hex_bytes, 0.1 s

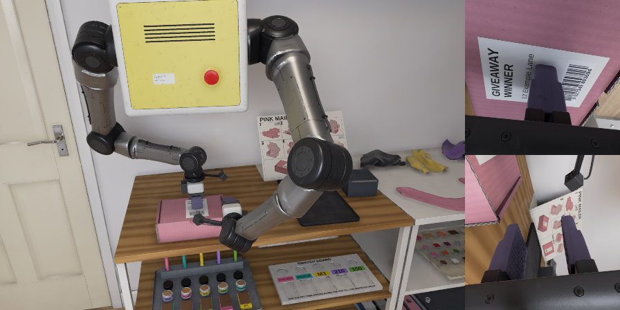R -30 540 911, -14 7 99, -1 -100 7, 40. L -144 589 1017, 0 100 0, 14 0 -99, 0. Base. Camera 677, -1 37 93, 100 3 0

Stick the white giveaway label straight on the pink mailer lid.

7D58157FB800800800937800800800800800800FEB800800800
